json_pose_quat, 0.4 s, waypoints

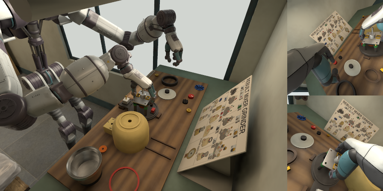R 693 41 104, -2 0 -100, 100 7 -2, 63, tips 21 17 153, 34 102 154, 9 97 154. L 740 303 195, -1 0 -100, -87 50 1, 13, tips 24 -35 133, 26 -82 136, 9 -55 92. Base. Camera 1026 -508 629, -40 67 -62, 87 50 -2
{"right": {"position": [0.693, 0.041, 0.104], "rotation": [0.009, -0.682, -0.731, 0.008], "gripper": 0.063, "thumb": [0.021, 0.017, 0.153], "index": [0.034, 0.102, 0.154], "middle": [0.009, 0.097, 0.154]}, "left": {"position": [0.740, 0.303, 0.195], "rotation": [0.001, 0.502, -0.865, -0.003], "gripper": 0.013, "thumb": [0.024, -0.035, 0.133], "index": [0.026, -0.082, 0.136], "middle": [0.009, -0.055, 0.092]}, "base": [0.000, 0.000, 0.000]}

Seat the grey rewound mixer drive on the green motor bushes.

{"right": {"position": [0.692, 0.041, 0.115], "gripper": 0.048, "thumb": [0.023, 0.034, 0.151], "index": [0.033, 0.094, 0.154], "middle": [0.009, 0.090, 0.152]}, "left": {"position": [0.740, 0.303, 0.196], "gripper": 0.014, "thumb": [0.024, -0.034, 0.133], "index": [0.026, -0.083, 0.135], "middle": [0.009, -0.055, 0.093]}}
